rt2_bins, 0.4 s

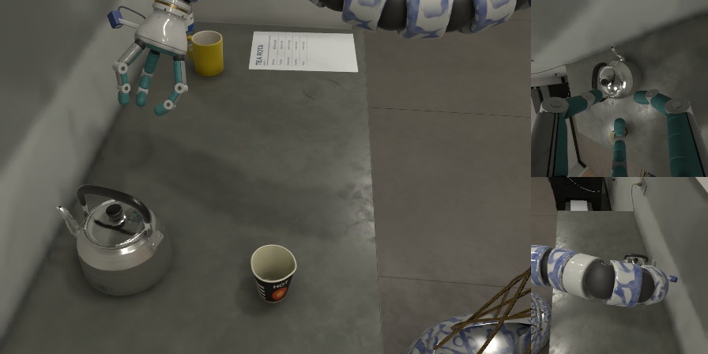R 815 -260 1002, 38 48 -79, -68 -44 -59, 50, tips 0 -36 146, 27 16 145, -27 16 145. Camera 689 497 1529, -8 -72 -69, -99 11 0

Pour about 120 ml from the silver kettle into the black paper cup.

0 130 147 109 159 90 155 141 128 128 128 128 128 128 128 128 128
